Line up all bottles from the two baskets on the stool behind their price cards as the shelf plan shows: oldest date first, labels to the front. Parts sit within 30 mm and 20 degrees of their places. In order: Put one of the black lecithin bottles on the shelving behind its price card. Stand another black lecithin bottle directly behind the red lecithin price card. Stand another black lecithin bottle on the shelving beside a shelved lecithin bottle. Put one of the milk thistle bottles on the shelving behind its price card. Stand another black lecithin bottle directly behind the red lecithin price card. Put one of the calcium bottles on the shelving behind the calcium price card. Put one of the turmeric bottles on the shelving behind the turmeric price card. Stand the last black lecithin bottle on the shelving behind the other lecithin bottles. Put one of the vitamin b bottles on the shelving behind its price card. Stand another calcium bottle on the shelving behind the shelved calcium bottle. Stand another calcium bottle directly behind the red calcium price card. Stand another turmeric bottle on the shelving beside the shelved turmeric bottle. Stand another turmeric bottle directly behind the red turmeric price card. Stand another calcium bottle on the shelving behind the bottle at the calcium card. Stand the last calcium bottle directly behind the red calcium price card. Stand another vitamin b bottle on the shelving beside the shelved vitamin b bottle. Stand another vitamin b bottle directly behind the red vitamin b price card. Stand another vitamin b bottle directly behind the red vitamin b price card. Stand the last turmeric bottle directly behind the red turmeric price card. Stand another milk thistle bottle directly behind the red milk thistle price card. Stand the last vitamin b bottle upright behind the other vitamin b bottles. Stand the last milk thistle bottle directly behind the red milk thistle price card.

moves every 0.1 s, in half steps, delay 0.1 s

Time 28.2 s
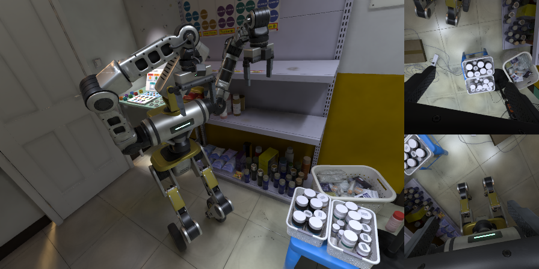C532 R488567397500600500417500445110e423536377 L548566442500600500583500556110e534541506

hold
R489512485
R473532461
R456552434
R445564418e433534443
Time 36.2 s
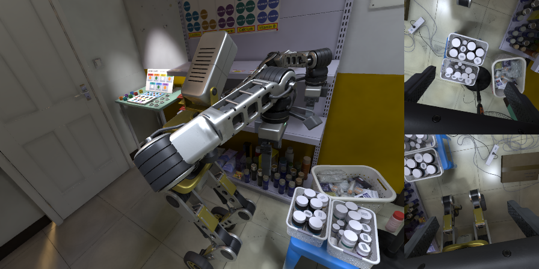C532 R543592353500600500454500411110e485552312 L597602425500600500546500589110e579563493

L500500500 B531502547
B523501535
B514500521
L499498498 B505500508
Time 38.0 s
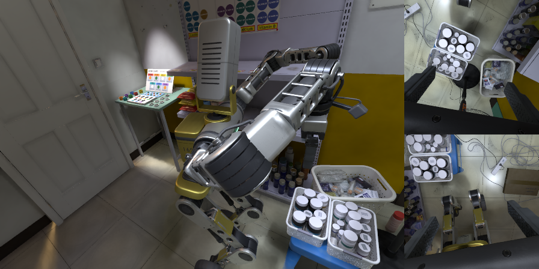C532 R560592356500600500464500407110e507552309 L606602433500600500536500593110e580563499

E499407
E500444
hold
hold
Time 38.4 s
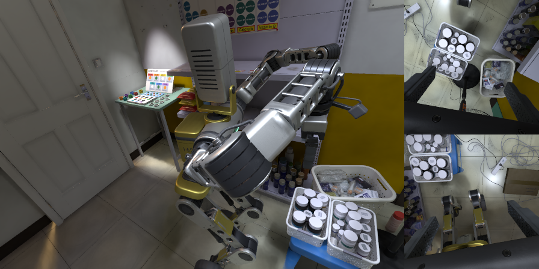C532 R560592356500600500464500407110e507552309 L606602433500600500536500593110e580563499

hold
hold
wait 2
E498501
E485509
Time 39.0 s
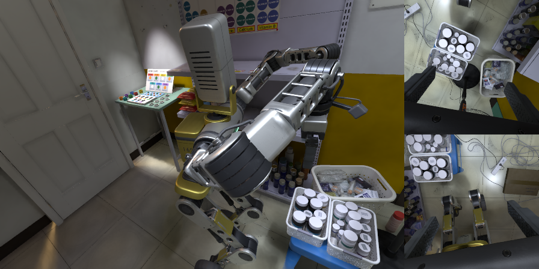C532 R560592356500600500464500407110e507552309 L606602433500600500536500593110e580563499

E461526
E429547
E398568
E372585
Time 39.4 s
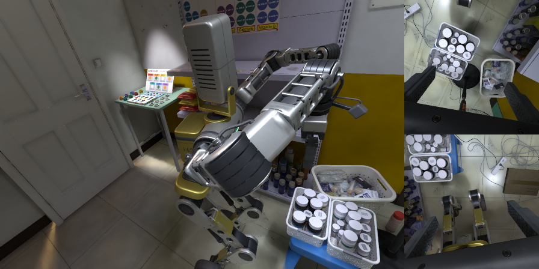C532 R560592356500600500464500407110e507552309 L606602433500600500536500593110e580563499

E353598
E344604
E345603
E357595
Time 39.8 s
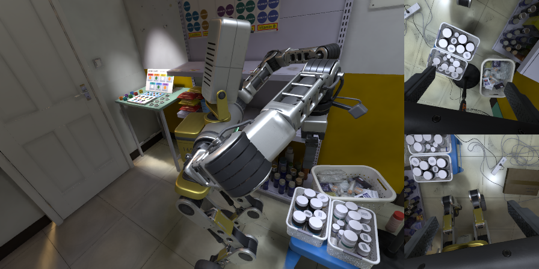C532 R560592356500600500464500407110e507552309 L606602433500600500536500593110e580563499

E377582
E406563
E440540
hold
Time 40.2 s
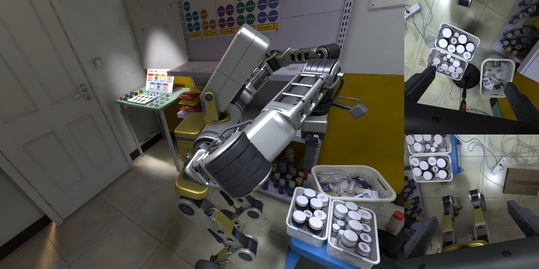C532 R560592356500600500464500407110e507552309 L606602433500600500536500593110e580563499

hold
hold
hold
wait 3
B500500505
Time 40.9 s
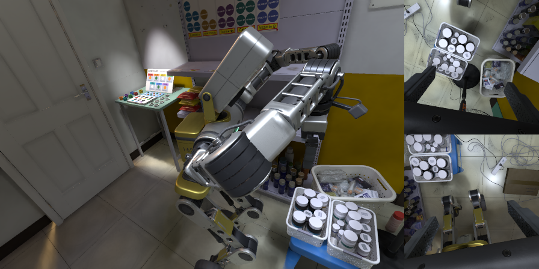C532 R560592356500600500464500407110e507552309 L606602433500600500536500593110e580563499

B500500517
B501500533
R501500502 L501500502 B502500547
L501500502 B502500558
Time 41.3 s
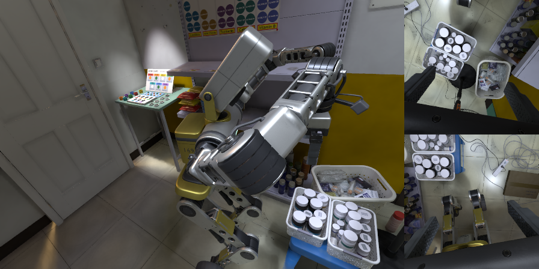C532 R565592362500600500472500404110e517552310 L604602443500600500528500596110e573563506

L499500503 B503500566
R501500502 L499500502 B503500571
B503500572
B502501569
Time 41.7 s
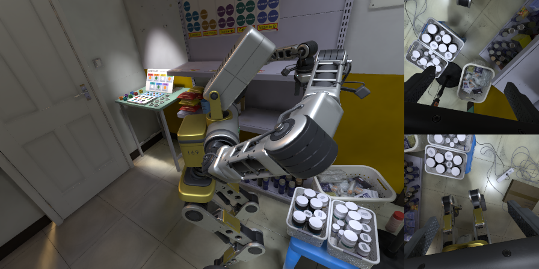C532 R575592375500600500490500401110e534552315 L599602462500600500510500599110e560563517

B502501561
B502500551
B502499538
B501500523
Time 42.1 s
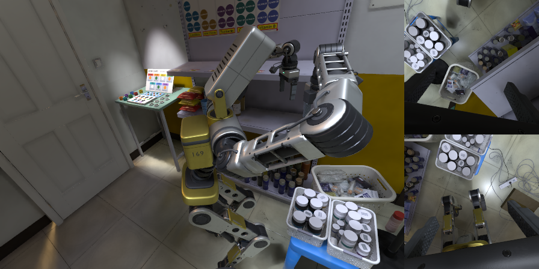C532 R583592391500600500508500400110e556552326 L590602481500600500492500600110e538563529

R500500498 L500500498
R498500498 L502500498
hold
L500500498
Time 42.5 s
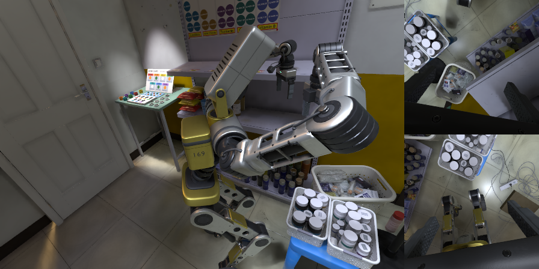C532 R583592392500600500509500400110e557552326 L590602482500600500491500600110e537563529

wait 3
R500502500 L500502500
R500512500e500512500 L500512500e500512500
R500522500e500524500 L500522500e500524500
R500526500e500526500 L500526500e500526500
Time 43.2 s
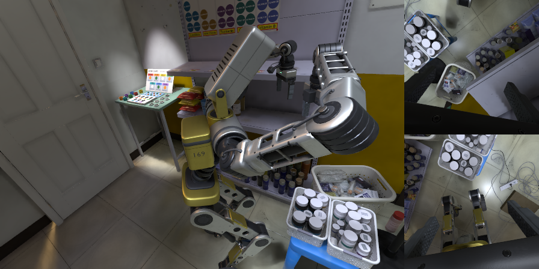C532 R583593392500600500509500400110e557553326 L589603482500600500491500600110e537564529

R500514500e500516500 L500514500e500516500
L500504500
R500500500
hold
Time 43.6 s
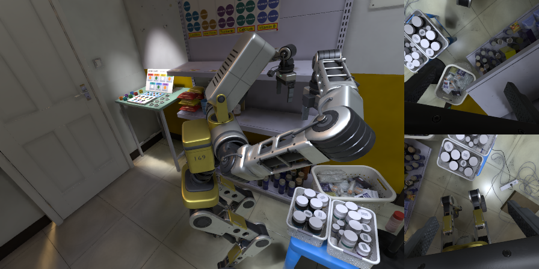C532 R583597392500600500510500400110e557557326 L589606482500600500491500600110e537567529

hold
L503534482500502500460
L507568462
L510596449500502500500e533516486
L510606443500504500500e542518479
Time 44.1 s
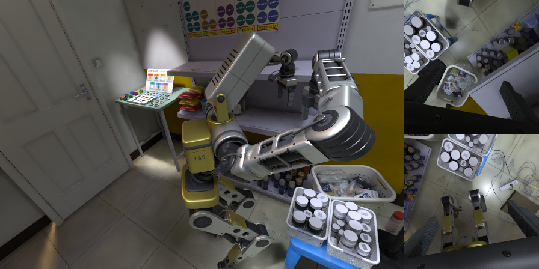C532 R583597392500600500509500400110e557557326 L590614478500600500492500600080e540569528

L511612437e550524472
L513614437498504500500e555528466
L513614437
L511614437500504500500
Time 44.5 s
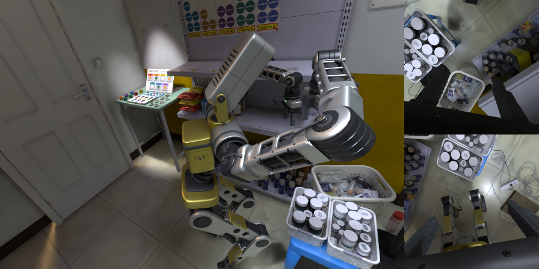C532 R583597392500600500509500400110e557557326 L593640464499600500495500600070e554575520

L511616437500504498500
L513614437498504498500e557546440
L513614437
L513614437498504500500
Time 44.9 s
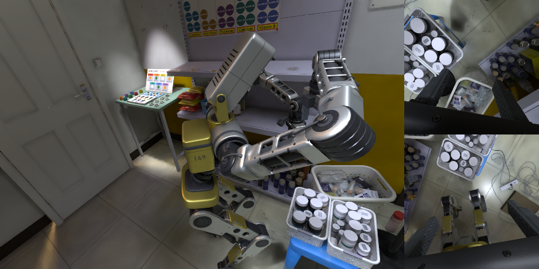C532 R583597392500600500509500400110e557557326 L596665450499600500497500600070e566586508

L513614439
L515614439500504498500
L515614437500504498500
L515614437500504498500e520578417
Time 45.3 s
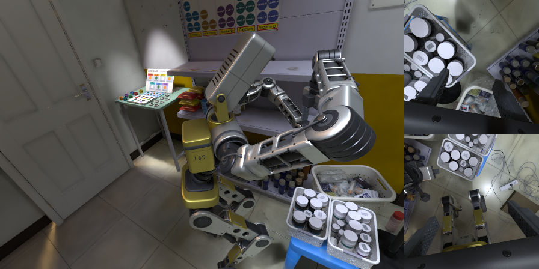C532 R583597392500600500509500400110e557557326 L598686439499600500500500600070e573597497

L515614437e510582415
L513612439498504498500e500586418
L512598447
L511580457500502498500
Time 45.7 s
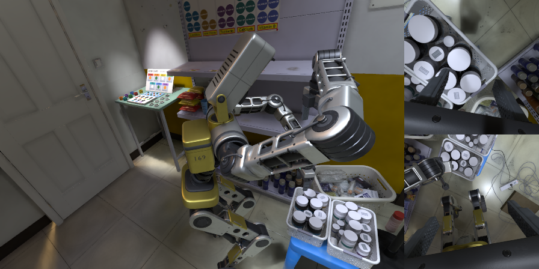C532 R583597392500600500510500400110e557557326 L601713424499600500503500600070e575620475

L508546475
hold
L504500500
L502500500
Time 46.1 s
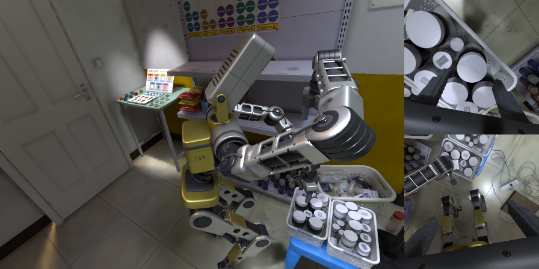C532 R583597392500600500509500400110e557557326 L602722419500600500504500600070e574625470

hold
L500504500500502500500
L498524500498510500500
L494546502498516500500
L494558502500514500500
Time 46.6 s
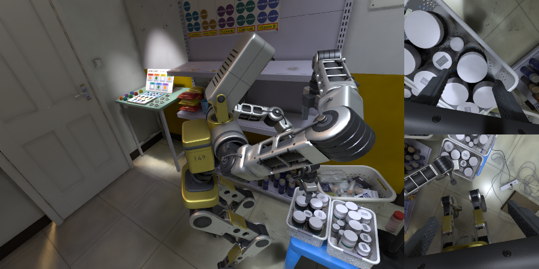C532 R583597392500600500509500400110e557557326 L602725419500600499508501600070e573629469

L498556500
L502546500e477546486
L502534500e481538493
L500518500
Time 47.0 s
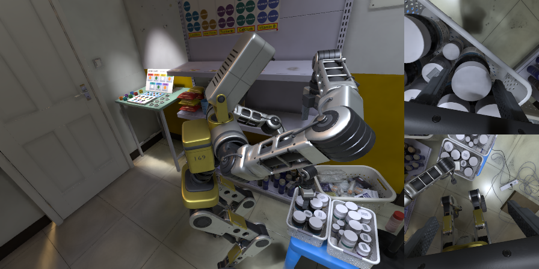C532 R583597392500600500509500400110e557557326 L602736419500600500513500599070e568638466

hold
L500500500
hold
hold
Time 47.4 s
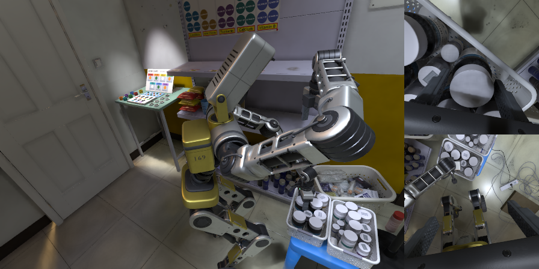C532 R583597392500600500509500400110e557557326 L601737419500600500513500599070e568638466

R500500500500500500460 L502500500500500500460
L502500500500500500460
L500500500500500500460
L500500500500500500490
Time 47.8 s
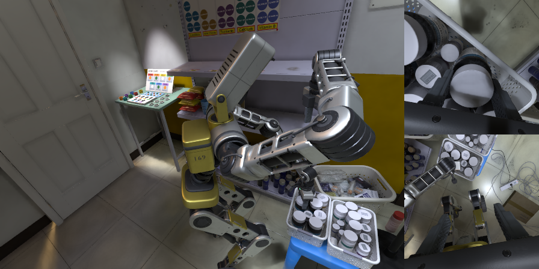C532 R583597392500600500509500400070e557557326 L602737419500600500513500599058e568638466

L500496500500500500490
L500472500500500500490
L500444500
L500410500500500500490
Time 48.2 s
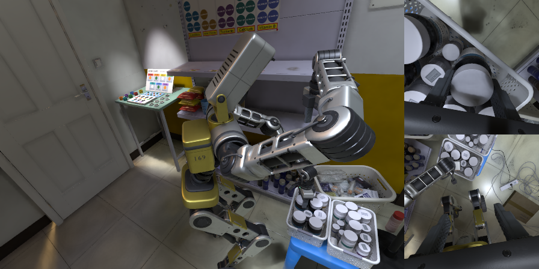C532 R583597392500600500509500400070e557557326 L602731419500600500513500599056e570634469

L498388500500500500490
L500376500500500500490
L498374502
L495372508
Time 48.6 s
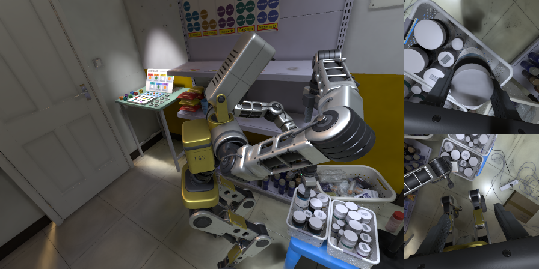C532 R583597392500600500509500400070e557557326 L601710419501600500513500599056e575621475

L491374515
Re500500498 L486376523e499416546
L482378531e492416548
L477380536
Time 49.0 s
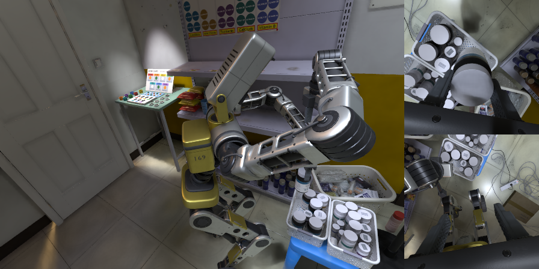C532 R583597392500600500509500400070e557557326 L599683423501600500513500599056e576603485

L475382540
L473384544
L470384548
L470386550
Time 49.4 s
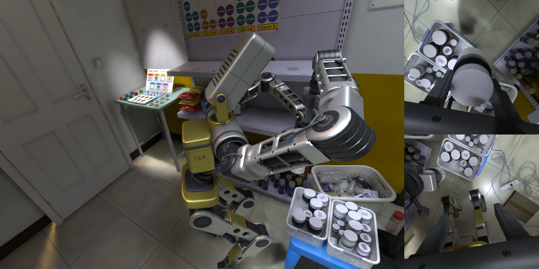C532 R583597392500600500509500400070e557557326 L592655433501600500513500599056e570585500

L470386550e456442555
L468386550e452444551
L468386552e450452548
L470386552e448458546
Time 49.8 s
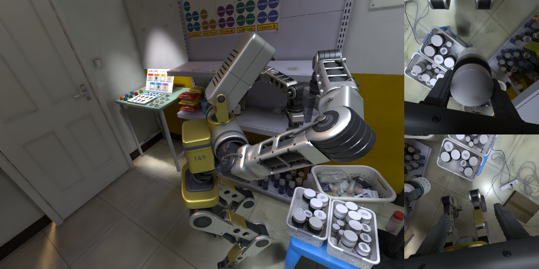C532 R583597392500600500509500400070e557557326 L586631444500600500512500599056e559573511

L470386552500500500500e449462540
L468386550e449466534
L470390550e452470528
L475400544e460474521
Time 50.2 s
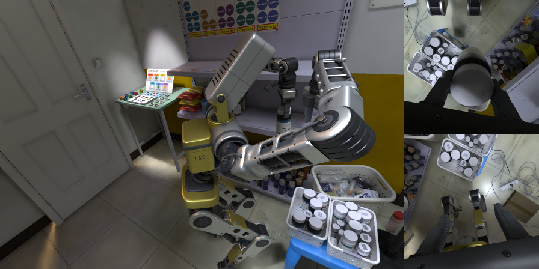C532 R583597392500600500509500400070e557557326 L579608455501600500512500599056e548566519

R502508502500498500500 L479418537e469480514
R512540507500492500500 L486454521
R521574512500486500500
R529602514500482500500e534532505 L502498500
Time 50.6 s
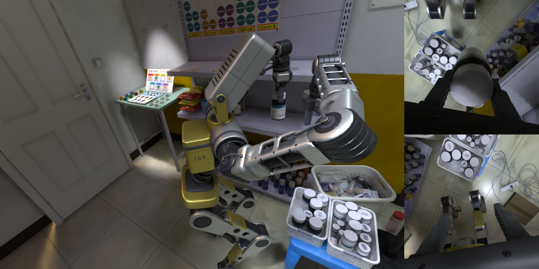C532 R585605394500600500515500401070e560560327 L576597460501600500512500599056e544564521

R533616519500478500500e539536509
R533622521500476500500e543542513
R535624521500476500500e545548517
R535624519500476498500e545550521
